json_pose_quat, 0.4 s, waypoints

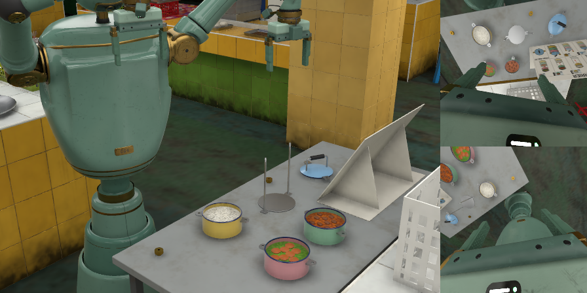R 349 8 1328, 0 0 -100, 0 -100 0, 110. L 383 432 1263, 1 0 -100, 0 100 0, 110. Base. Camera 1647 -424 1661, -82 41 -40, 46 89 -1
{"right": {"position": [0.349, 0.008, 1.328], "rotation": [0.000, -1.000, 0.000, 0.002], "gripper": 0.110}, "left": {"position": [0.383, 0.432, 1.263], "rotation": [0.003, -0.001, 1.000, 0.002], "gripper": 0.110}, "base": [0.000, 0.000, 0.000]}

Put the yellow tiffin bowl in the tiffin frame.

{"right": {"position": [0.348, 0.009, 1.328]}, "left": {"position": [0.382, 0.433, 1.263], "rotation": [0.004, -0.001, 1.000, 0.002]}, "base": [0.007, -0.019, -0.193]}
